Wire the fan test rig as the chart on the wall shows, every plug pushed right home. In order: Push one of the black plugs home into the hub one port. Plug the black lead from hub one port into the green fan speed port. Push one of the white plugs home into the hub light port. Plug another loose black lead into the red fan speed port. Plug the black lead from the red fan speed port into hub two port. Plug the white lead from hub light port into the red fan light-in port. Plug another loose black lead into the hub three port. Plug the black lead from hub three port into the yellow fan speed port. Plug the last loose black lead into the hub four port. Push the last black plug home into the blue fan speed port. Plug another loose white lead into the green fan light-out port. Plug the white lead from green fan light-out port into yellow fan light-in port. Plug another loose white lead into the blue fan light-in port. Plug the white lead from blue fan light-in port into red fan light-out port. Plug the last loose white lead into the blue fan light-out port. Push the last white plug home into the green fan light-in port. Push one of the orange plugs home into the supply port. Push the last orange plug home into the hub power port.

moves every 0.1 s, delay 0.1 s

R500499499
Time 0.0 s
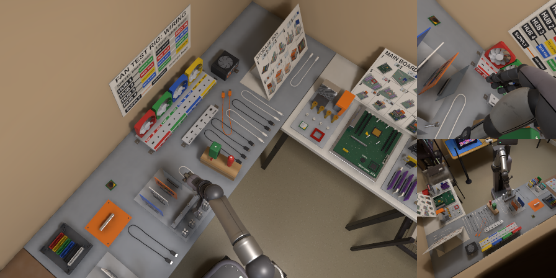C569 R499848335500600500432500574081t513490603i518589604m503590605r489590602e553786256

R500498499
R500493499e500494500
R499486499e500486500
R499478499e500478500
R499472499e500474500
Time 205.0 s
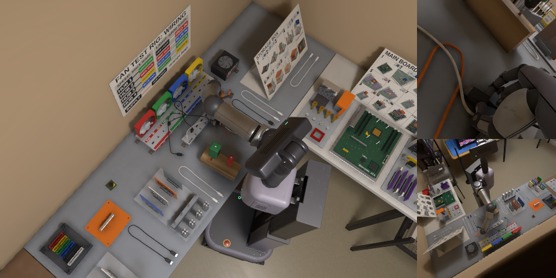C569 R528912438518598492475497403003t515530591i515553592m505537554r492536548e519818413

Rt499493501i499503500r500498506
Rt499492501i500504500r500499506
Rt499495500i499503500r500500504
Rt500498499i500501500r500501503
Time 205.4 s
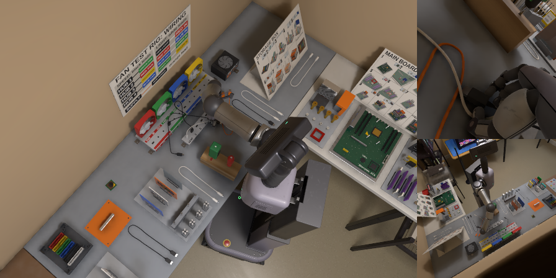C569 R528912438518598492475497403011t515522591i515556592m505537562r492533555e519818413

Rt500501499r500501502
hold
R501500498
R502501498
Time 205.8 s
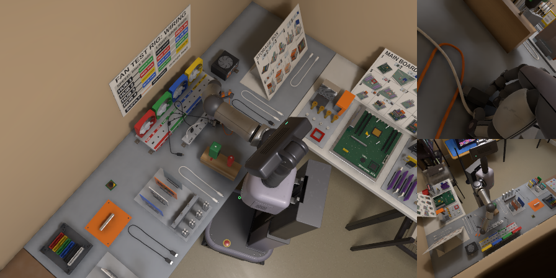C569 R528912438518598492475497403012t514522590i514557591m505537562r492534557e519818413

R503501498r500500499
hold
hold
hold
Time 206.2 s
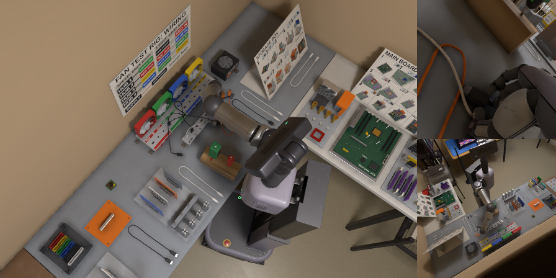C569 R528912437518598492475497403011t514523590i514557592m505537562r492534556e519818413

Rt500505500i500495500
Rr500500499
Rt500504500i500495500
Ri500497500
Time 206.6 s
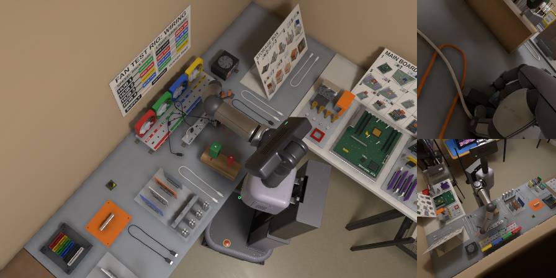C569 R529912437518598492475497403006t514526590i515553592m505537562r492534556e519818413

Rt500504498i501493497
Rt502518489i504481487m500500498r500500498
Rt505528478i507473476m500500497
Rt506531475i508472473r500500498
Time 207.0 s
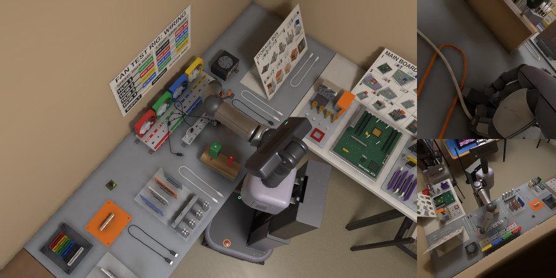C569 R529912437518598492475497403004t514528590i515551591m505537561r492534554e519818413

Ri507472474m500500497r500500498
Ri507473476r500500498
Rt505530474i507472476m500500497r500500498
Rr500500498
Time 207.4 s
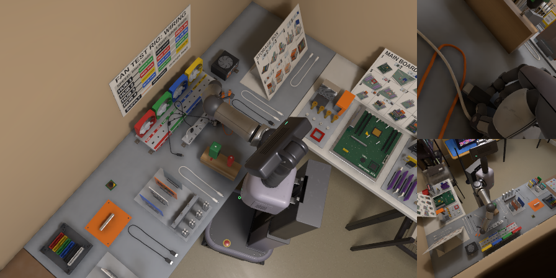C569 R529912437518598492475497403002t515529590i515551590m505537558r492534552e519818413

hold
Ri508470475m500500498r500500498
R501499498
R501497495500501499500
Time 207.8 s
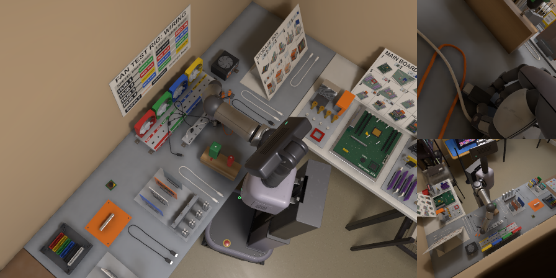C569 R529912437518598492475497403001t514530590i515551590m505537555r492534550e519818413

R502495491501503498500t506529473m500501498r500501498
R503494485501506497500
R504494479502508496500
R505495474502509494500
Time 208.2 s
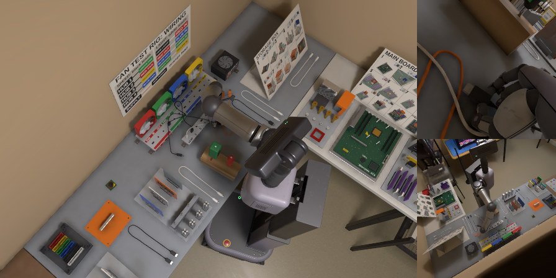C569 R529911434520598492471498404002t514530590i515552590m505538553r492535548e518816411

R505497471502510493500r500501499
R505499470501511493500
R505502471501511494500
R504504475501510495500
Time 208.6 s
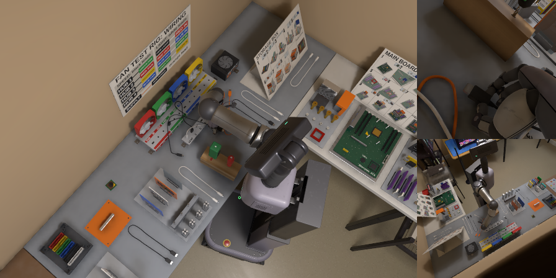C569 R530911425526596491460502408002t514530590i515552590m505538553r492536547e514813406

R504506480501508495500
R503506485500506496500
R502505490
R501503494
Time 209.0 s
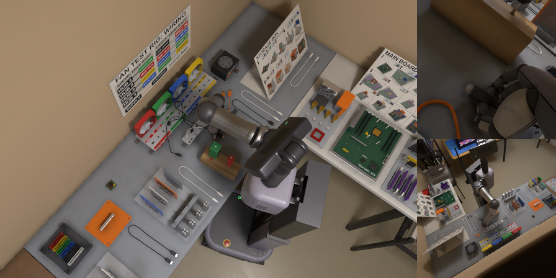C569 R531913418530595489452505412002t514530590i515552590m505538553r492536547e513812403

hold
hold
hold
hold
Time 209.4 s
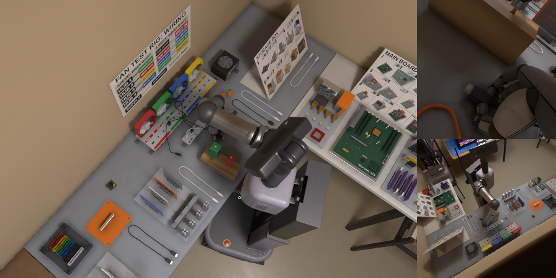C569 R532913418531595489452505413002t514530590i515552590m505538553r492536547e512813403

Rt506528477i507471477
Rt502514491i503484492
Rt500499500i500499500
Rt500499500i500501500
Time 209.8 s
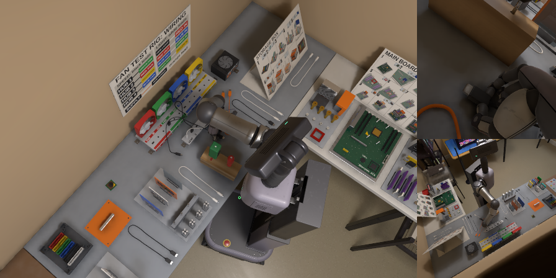C569 R532913418531595489452505413003t514529590i515552591m505538553r492536547e512813403

Rt500498499i499503499
Rt500497499i499503499
Rt500493500i499506500m500499503r500499503
Rt501493501m500500505r500498505
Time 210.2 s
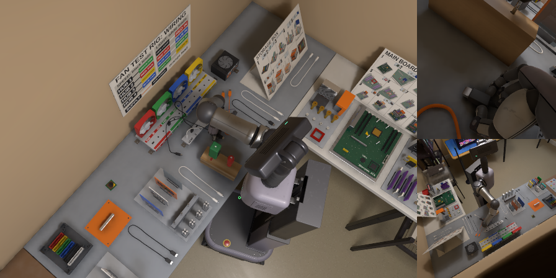C569 R532913418531595489452505413008t513526590i515555590m505538553r492536547e512813403

Rt501496501i500502501m500500505r500498506
Rt501499500i500499500m500500505r500499505
Rt500501500i500498501m500500504
Rm500499504r500500502
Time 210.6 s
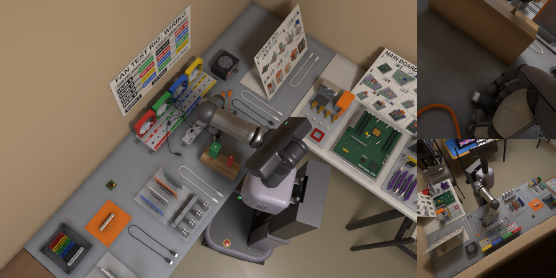C569 R532913418531595489452505413014t514521590i514558591m505537559r492534554e512813403

hold
Rm500500501r500500501
hold
hold
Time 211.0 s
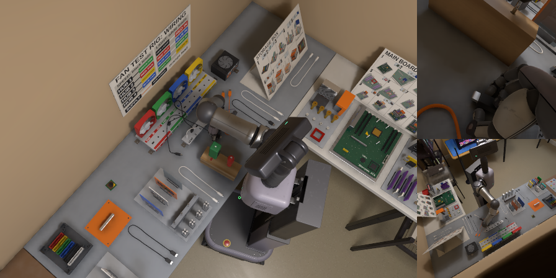C569 R532913418531595489452505413013t514522591i514557592m505536562r492534555e512813403

R500495499500500499500
R499491499499500498500
R498488500495501493500
R496487501491501488500
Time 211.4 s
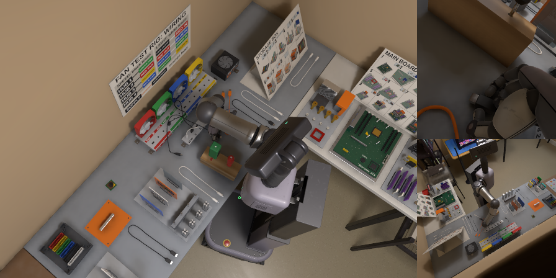C569 R531912418531594488452505413013t514522591i514557592m505537562r492534555e512812402

R495489501489501484500
R495491501489500484500
R497493501491500487500
R498495500493500491500
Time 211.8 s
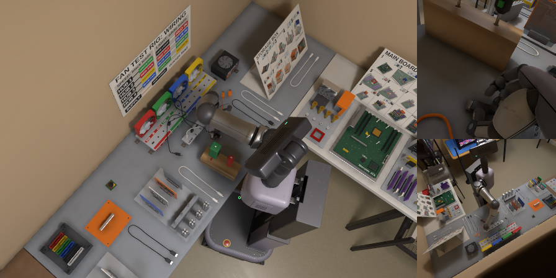C569 R530908418546585476452502413013t514522591i514557592m505537562r492534555e512815402

R499497500496500495500
hold
R500499499
hold
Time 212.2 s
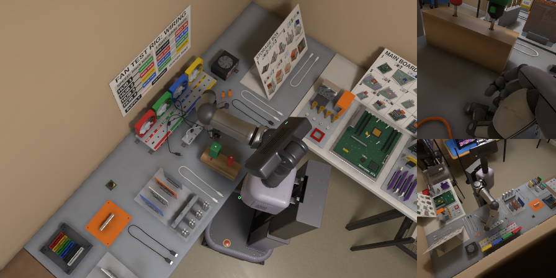C569 R530907418551581472452500412013t514522591i514557592m505537562r492534555e513818403

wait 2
R499500499502498502500
R498502499504496504500
R497504498506494507500
R498506498507493508500
R499509498506494507500
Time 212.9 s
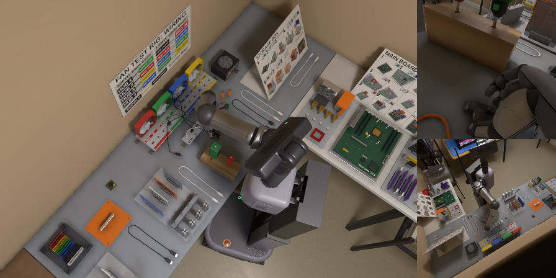C569 R529908418549584477455502411013t514522591i514557592m505537562r492534555e512817402

R502511498505496505500
R502511498
R503509498
hold
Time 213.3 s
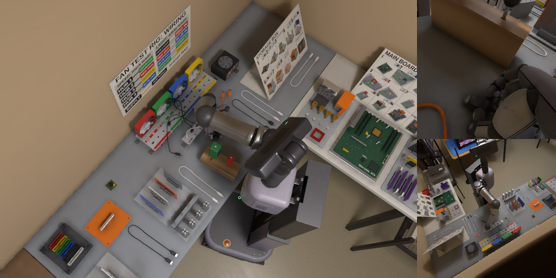C569 R529911418545588485460505409013t514522591i514557592m505537562r492534555e511817400

hold
hold
Rt501504500i501495500
hold
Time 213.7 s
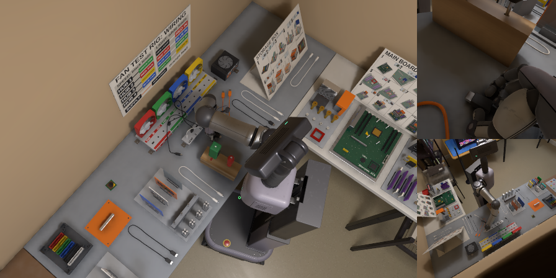C569 R529913418545588485460505409013t514522591i514557592m505537562r492534555e511818400

Rt501504500i501494500
Rt500503500i501494500
Rt499501500i500497500
Rt501512494i502487492m500500499r500500499
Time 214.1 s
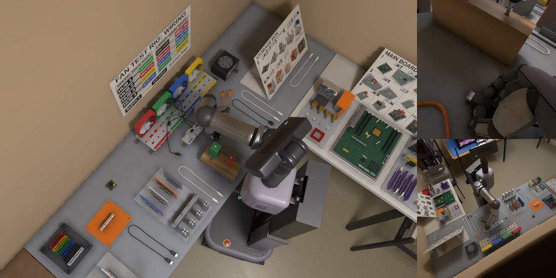C569 R529913418545588485460505409006t515525591i515551592m505537562r492534555e511818400

Rt503525484i505477481m500500497r500500497
Rt505532473i508471470
Rm500500497
Rm500500497r500500498
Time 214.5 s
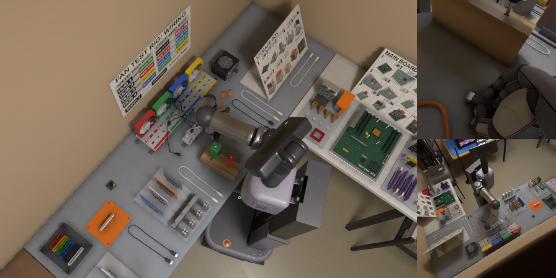C569 R529913418545588485460505409004t515527591i515551592m506537560r492534553e511818400

Rt506530474i508469469r500500498
Ri508467468m500500497r500500498
R500500499
Rt506529474m500500498r500500498
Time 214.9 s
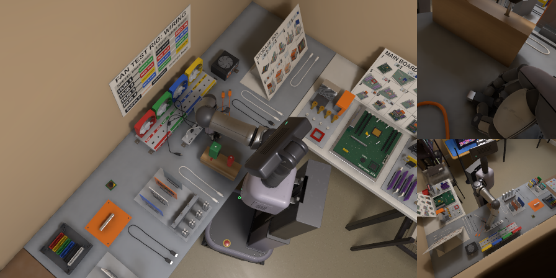C569 R529913418545588485460505409003t514530590i515554593m506537557r492534551e511818400

R500501499m500500498
hold
Rm500501498r500501498
hold
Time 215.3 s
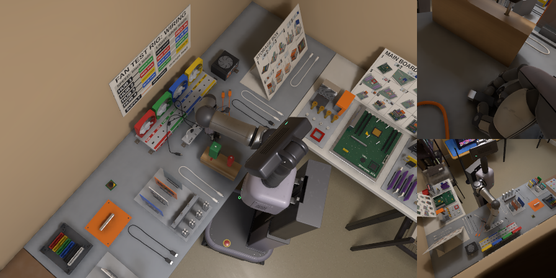C569 R529913418545588485460505409002t514531590i515555593m506537554r492534549e512818400

Ri509465467
hold
Rr500501499
hold
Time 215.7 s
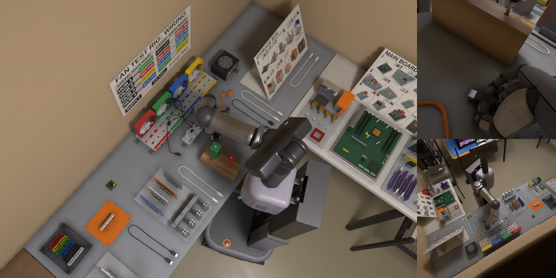C569 R529913418545588485460505409002t514532589i515556593m506538553r492535547e512818401

hold
hold
hold
hold
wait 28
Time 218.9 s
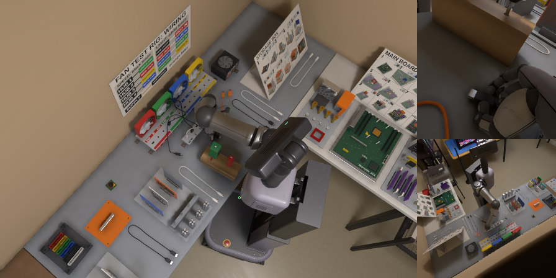C569 R529913418545588485460505409002t514532589i515556593m506538553r492536546e512818401

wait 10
R500499499500499501500
R499490499501500503500
R497477498502500506500
R494459497503501509500e498455492
R492444496504502512500
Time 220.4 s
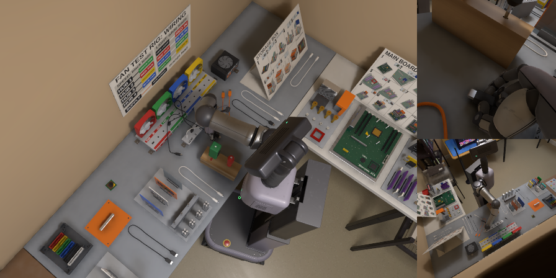C569 R529910418542590486460504409002t514532589i515556593m506538553r492536546e511815400

R490433496505502515500
R488427495506502517500
R482427494507502519500
R473432492507503521500
